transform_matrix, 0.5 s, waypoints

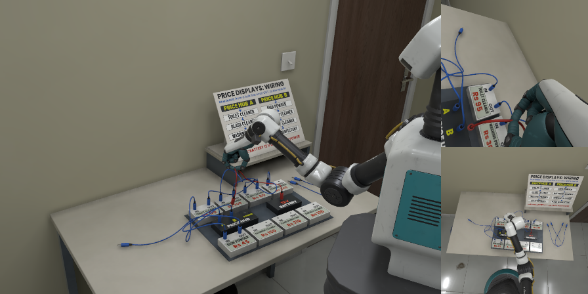R 578 -335 197, 0 -1 -100, 98 22 0, 0, tips 18 38 106, 19 50 108, 7 45 63, -10 43 56, -22 42 51. Base. Camera 30 861 899, 41 -81 -42, -89 -46 2
matrix: -0.215 0.977 0.003 0.578 0.977 0.215 -0.011 -0.335 -0.011 0.001 -1.000 0.197; gripper: 0.000; thumb: 0.018 0.038 0.106; index: 0.019 0.050 0.108; middle: 0.007 0.045 0.063; ring: -0.010 0.043 0.056; little: -0.022 0.042 0.051
base: 0.000 0.000 0.000

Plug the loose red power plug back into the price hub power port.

matrix: -0.216 0.976 0.000 0.572 0.976 0.216 -0.008 -0.337 -0.008 -0.002 -1.000 0.203; thumb: 0.019 0.048 0.101; index: 0.021 0.041 0.102; little: -0.021 0.041 0.051
base: 0.000 0.000 -0.001
